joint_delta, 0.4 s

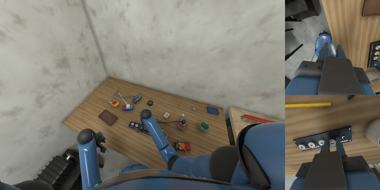R joints -22 2 105 0 -107 55, 419 -81 45, 0 0 -100, -55 -83 0, 25. L joints 8 -17 135 0 -112 27, 332 248 112, 12 1 -99, 56 -83 6, 30. Torso joints 758. Base. Camera 107 -11 831, 65 -10 -75, -15 -99 0

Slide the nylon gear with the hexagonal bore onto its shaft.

R501498492500509447475 L500500500500500500499 B500500500
